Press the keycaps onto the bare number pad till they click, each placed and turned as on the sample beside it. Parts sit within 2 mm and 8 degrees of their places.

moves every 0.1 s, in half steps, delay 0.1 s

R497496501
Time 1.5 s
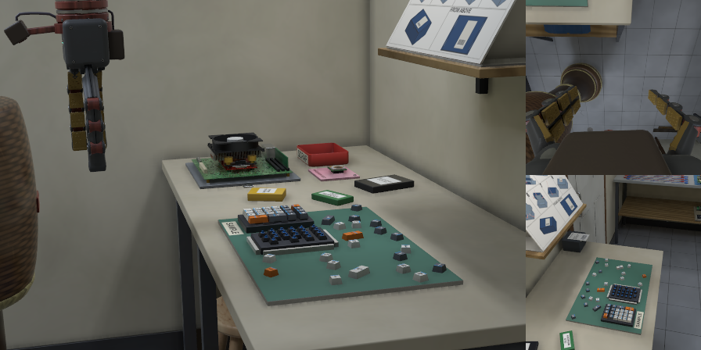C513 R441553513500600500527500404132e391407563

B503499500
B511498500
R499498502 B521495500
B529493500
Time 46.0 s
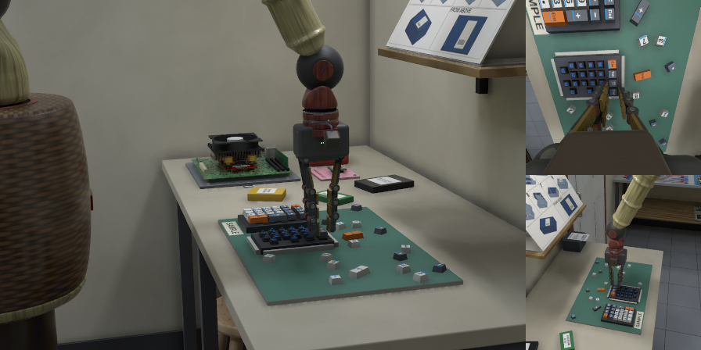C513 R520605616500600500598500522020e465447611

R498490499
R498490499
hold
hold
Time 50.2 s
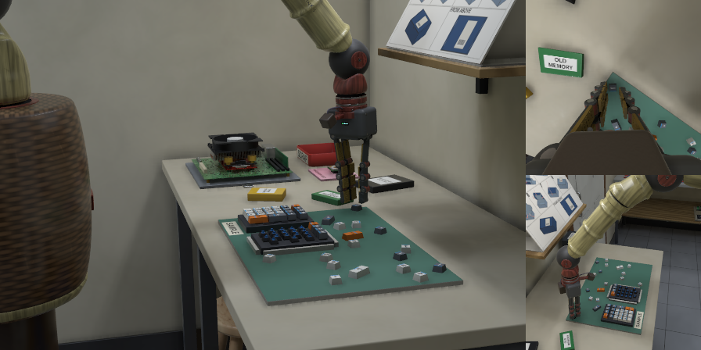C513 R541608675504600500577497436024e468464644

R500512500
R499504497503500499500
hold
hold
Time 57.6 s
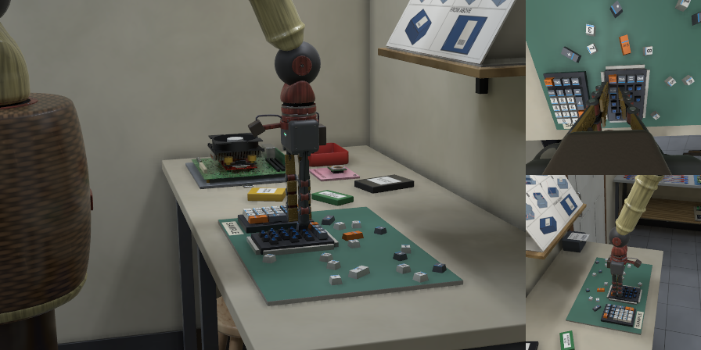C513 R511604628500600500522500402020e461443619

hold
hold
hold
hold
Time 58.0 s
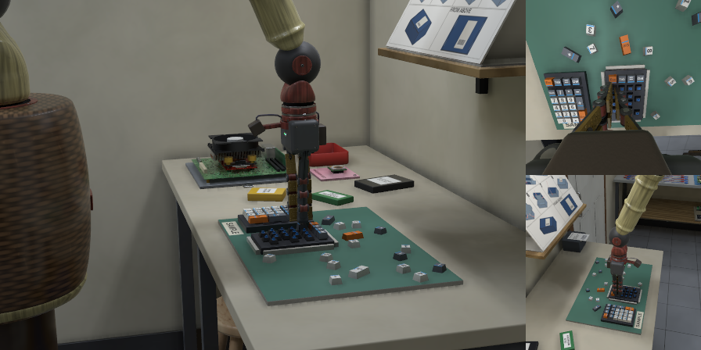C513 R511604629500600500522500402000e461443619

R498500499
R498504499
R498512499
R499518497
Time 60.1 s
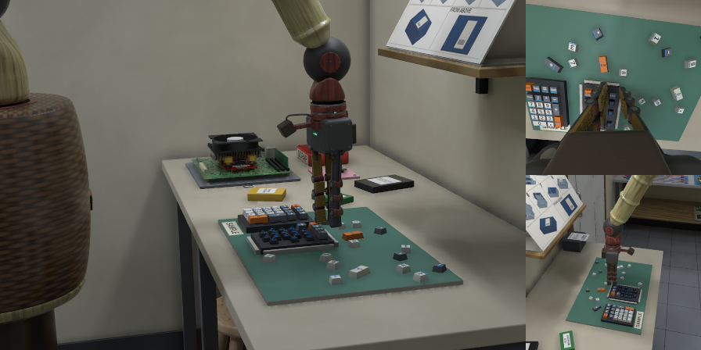C513 R530602612502600501542500409024e468449606

R601496403498456493500
R594496410498458493500
R587496420498460493500
R574502432498462493500
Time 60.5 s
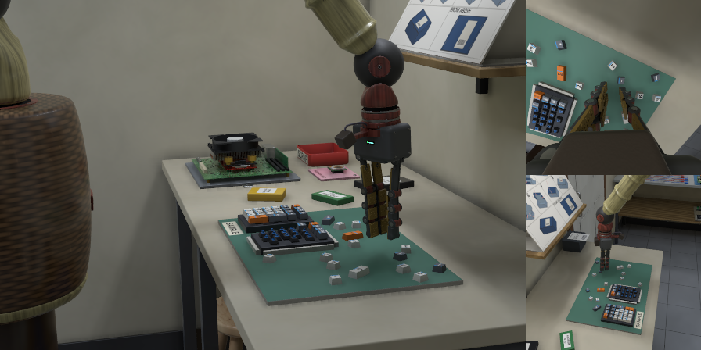C513 R548602595505600502565498424024e473456598

R561506445496466494500
R546514459496474494500
R534520469498482495500
R519524481499490497500
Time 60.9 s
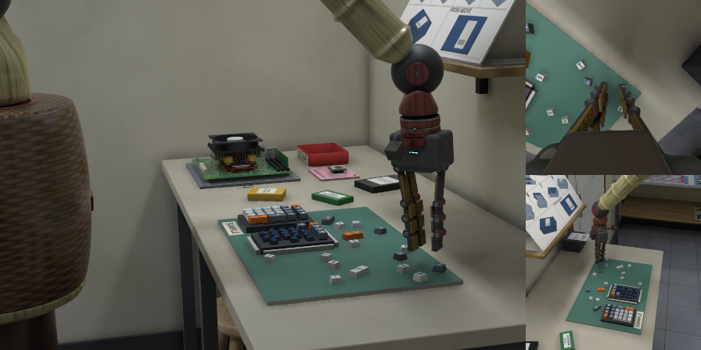C513 R563605581507600502582495443024e478469590

R510524489
R503518497
R500512500
hold
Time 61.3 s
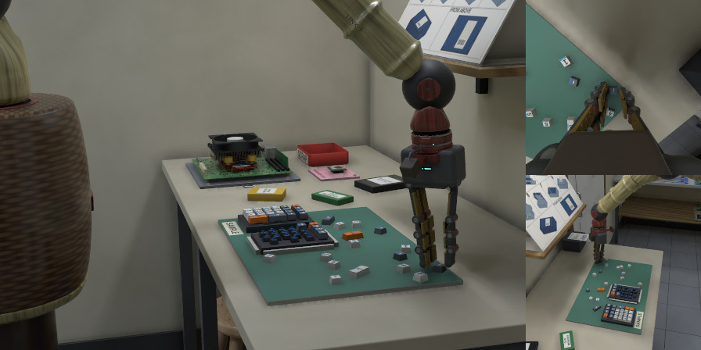C513 R565610579507600502583495445024e479473589

hold
hold
hold
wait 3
R495496502
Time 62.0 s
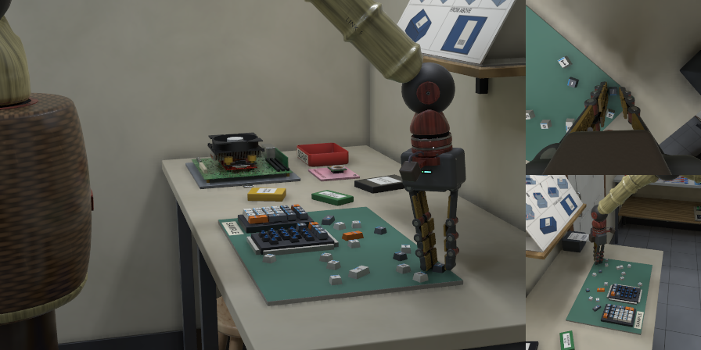C513 R566610579508600502583494445024e479474589

hold
hold
R497494503
hold
R497496501500500500489
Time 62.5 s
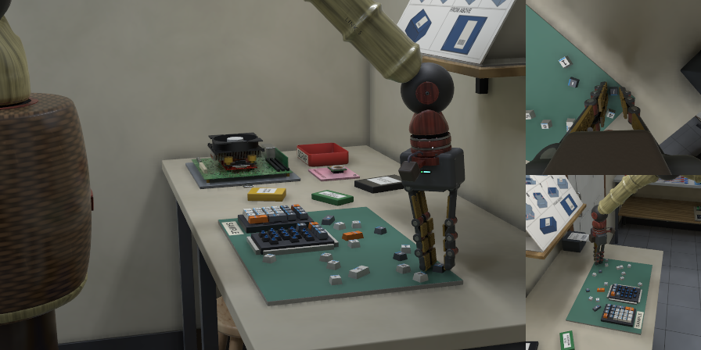C513 R565610579508600502583494445024e479474589

hold
hold
hold
hold
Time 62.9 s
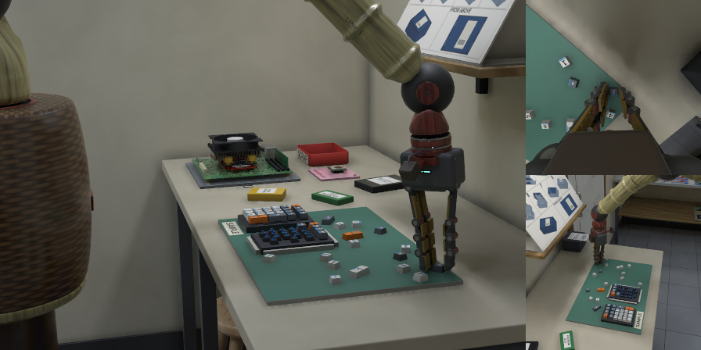C513 R565611579508600502583494445024e479474589

hold
hold
hold
R497494503
R492484506
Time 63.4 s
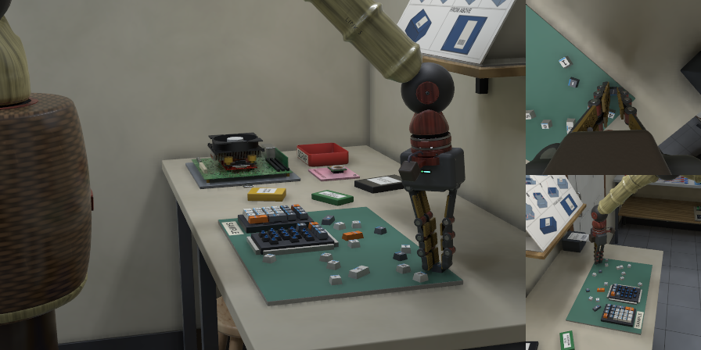C513 R565610579508600502583494445015e479474589

R483472511500504500500
R462458529500512500500
R438454553501520503500
R414460574501528503500
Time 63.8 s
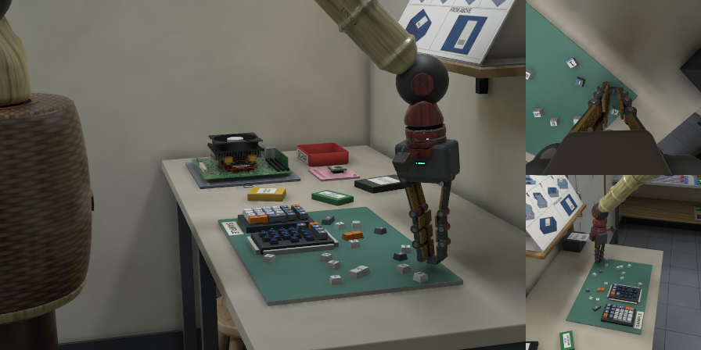C513 R562606582508600502581495442015e477467591

R396472587502536505500
R387486595502542507500
R387494595502544507500
R391498590502546507500
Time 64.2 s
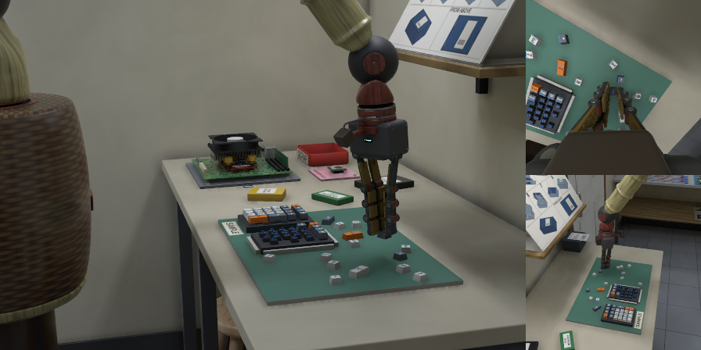C513 R543601598506600501565497424015e470451600

R400498582502546507500
R414496572502542507500
R426498562500538506500
R442498546501530504500
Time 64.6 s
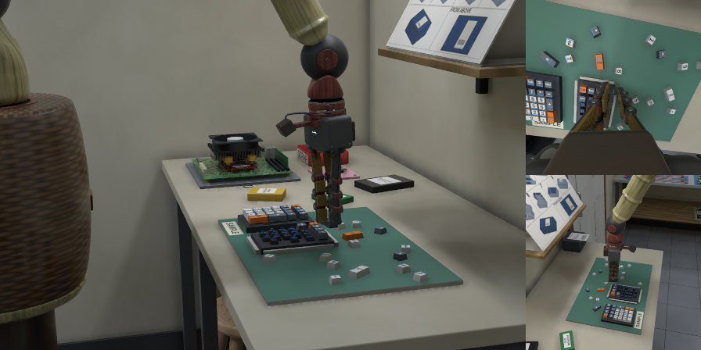C513 R522601616503600500538499408015e463443611

R459500535501522503500
R474502521501512503500
R482504511501506503500
R490504505
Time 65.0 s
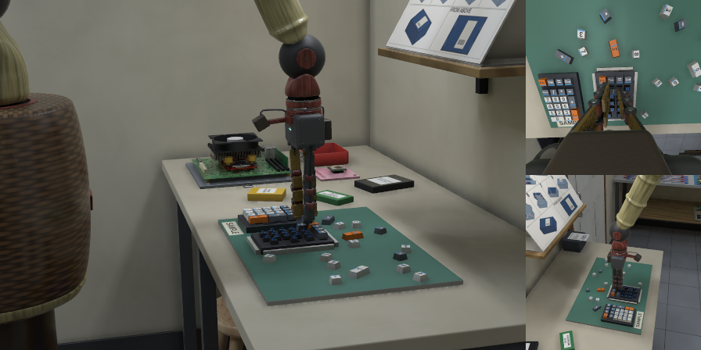C513 R513601624501600499522499402015e460441616

R496504501
hold
hold
hold
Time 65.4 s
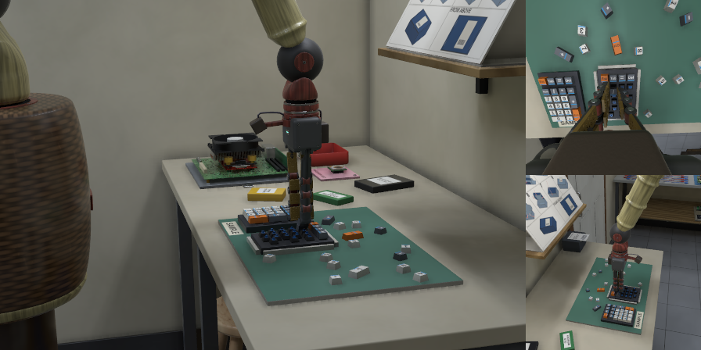C513 R512603624500600500522500402015e461442616

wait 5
R499498497
hold
hold
hold
R500498500
R501502498
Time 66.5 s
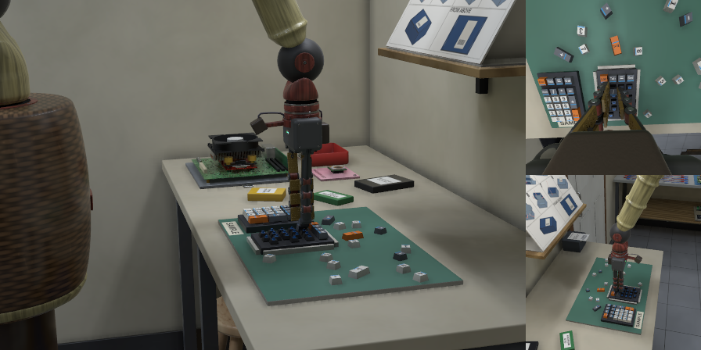C513 R512603624500600500522500402015e461442616

R501506498
R499508497
R498508499
R496506499
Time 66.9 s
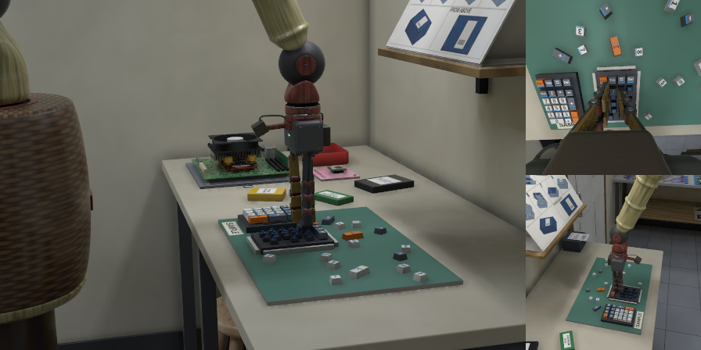C513 R513604624500600500522500402015e462443616

hold
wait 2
R498498499500500500505
hold
hold
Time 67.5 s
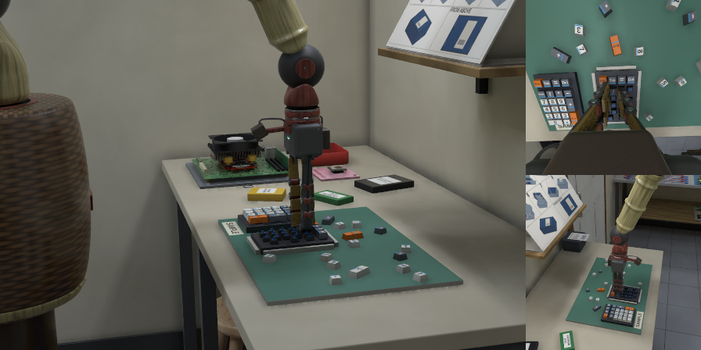C513 R512605624500600500522500402015e462444616

hold
hold
hold
R498496499
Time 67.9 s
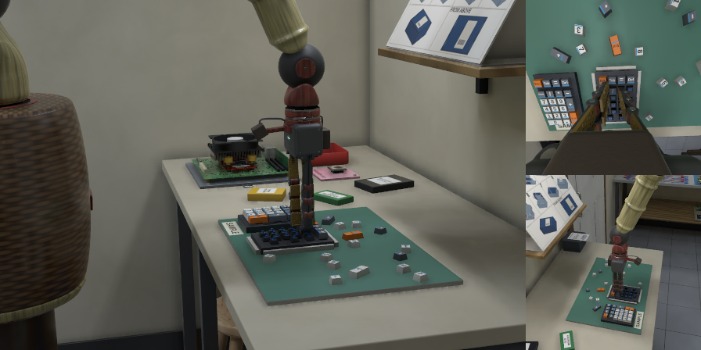C513 R512605624500600500522500402020e462444616

R498492499
R498490499
hold
hold
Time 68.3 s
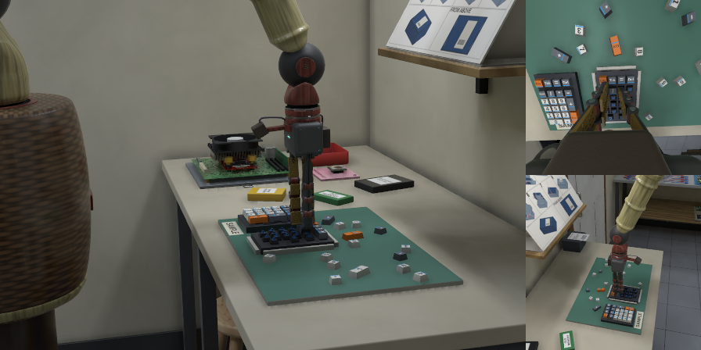C513 R512604624500600500522500402020e462443616

R498496499
hold
R498496499500500500480
hold
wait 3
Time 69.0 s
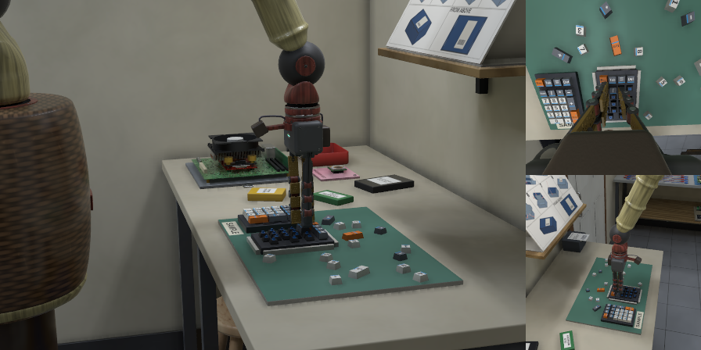C513 R512604624500600500522500402020e462443616

hold
hold
hold
R498500499
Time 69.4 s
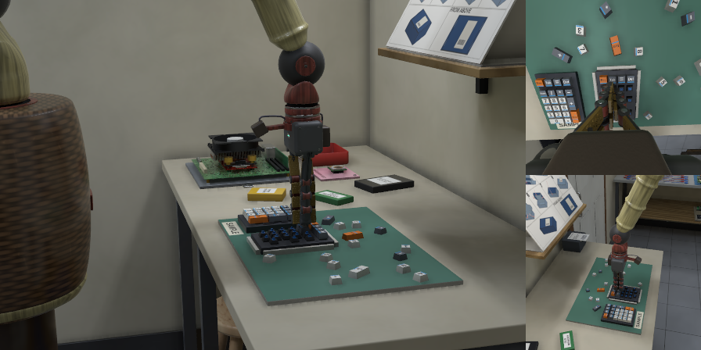C513 R512604624500600500522500402000e462443616

R498506499
R498512499
R498518499
R498518499
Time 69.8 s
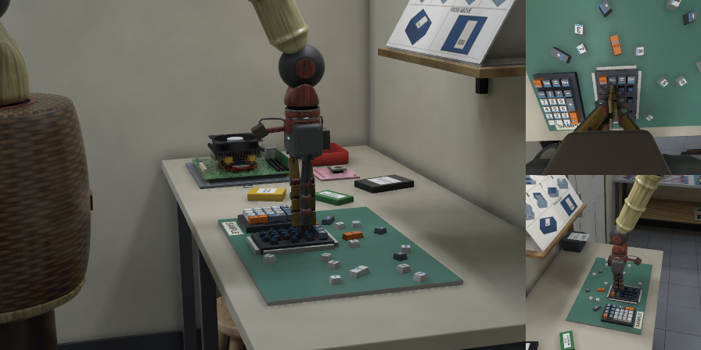C513 R512606624500600500522500402000e462445616

R498522499
R498524499
hold
hold
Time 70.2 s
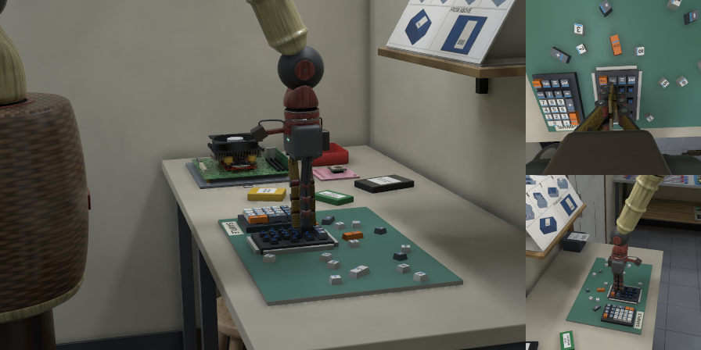C513 R512606624500600500522500402000e463446617

hold
R498514499500500500518
R498500499
R498484499
R502472501501502498500
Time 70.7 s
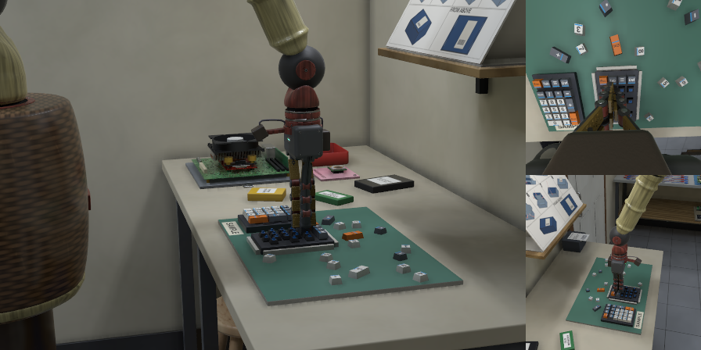C513 R512606624500600500522500402000e463446617

R520470505501514498500
R545482511501532498500
R581492521501556498500
R607498528501576498500
